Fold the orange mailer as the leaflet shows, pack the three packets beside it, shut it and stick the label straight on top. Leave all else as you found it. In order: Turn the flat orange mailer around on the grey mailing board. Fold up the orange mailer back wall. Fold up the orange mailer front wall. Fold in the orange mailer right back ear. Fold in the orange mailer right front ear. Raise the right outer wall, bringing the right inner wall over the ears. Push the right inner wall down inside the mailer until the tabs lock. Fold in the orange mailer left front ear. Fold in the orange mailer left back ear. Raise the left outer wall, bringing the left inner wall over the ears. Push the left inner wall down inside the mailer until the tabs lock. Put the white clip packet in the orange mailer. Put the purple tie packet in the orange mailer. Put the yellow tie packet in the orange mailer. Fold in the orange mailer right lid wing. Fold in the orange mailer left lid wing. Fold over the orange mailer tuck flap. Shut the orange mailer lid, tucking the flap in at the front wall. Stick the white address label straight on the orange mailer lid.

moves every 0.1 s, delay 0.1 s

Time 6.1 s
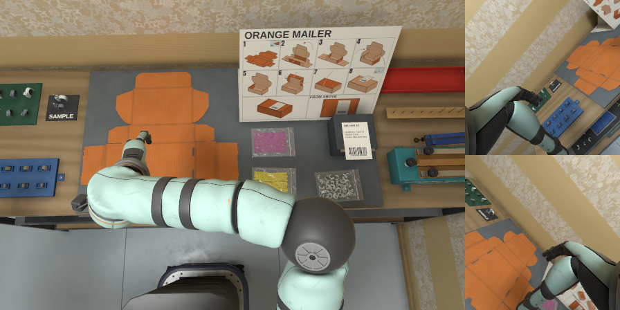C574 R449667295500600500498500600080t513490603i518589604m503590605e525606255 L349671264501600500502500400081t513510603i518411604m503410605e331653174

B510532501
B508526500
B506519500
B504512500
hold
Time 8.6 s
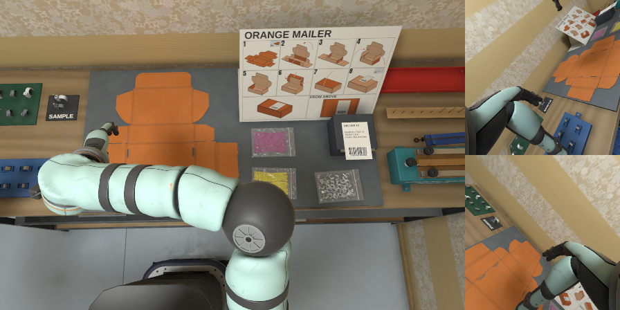C574 R433667299500600500498500600080t513490603i518589604m503590605e506606260 L350698285512598513458517411081t513510603i518411604m503410605e313682191

L569517526512526499500e515530545
L569510521512525500500e516523544
L564505515511522501500e516517540
L554502509510519501500e515512533
L541500504508514501500e512508524
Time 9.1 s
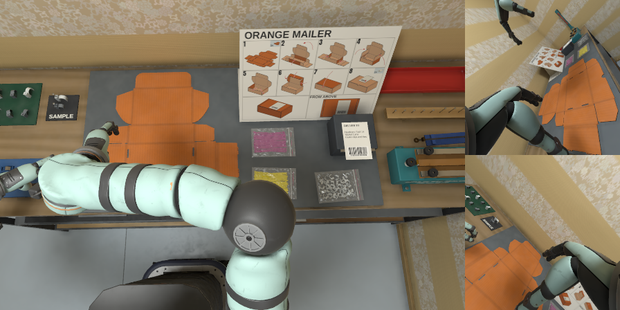C574 R434667299500600500498500600080t513490603i518589604m503590605e506606260 L386706298520595525423531444081t513510603i518411604m503410605e321696215

L525499501505509500500e507504515
L511498499
hold
L501498499
L501499499
hold
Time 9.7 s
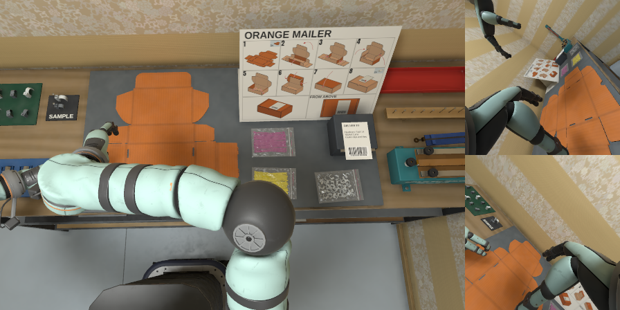C574 R433667299500600500498500600080t513490603i518589604m503590605e506606260 L395706299523593529418534455081t513510603i518411604m503410605e324698222

hold
L501498498
L501497498
hold
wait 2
R500500498499500501500
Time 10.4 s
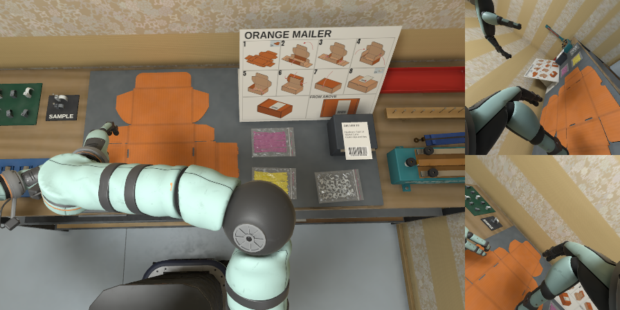C574 R433667299500600500498500600080t513490603i518589604m503590605e506606260 L395706298523593529418534455081t513510603i518411604m503410605e324697222

R496503495496500503500
R490507490492499507500e500507506
R483510484487499513500e502510508
R476511477482499518500e504516512
R470509471476500523500e506521515
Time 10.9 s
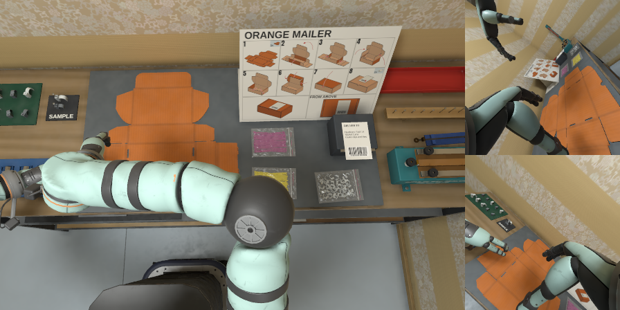C574 R426671293486598484496515599080t513490603i518589604m503590605e506609262 L395706298523593529418534455081t513510603i518411604m503410605e324697222

R464502467470502529500e508526517 L502498499
R460491466465505534500e509531518
R460477469460509537500e510535518
R463462478455513540500e513541518
R470447493451518543500e515546517
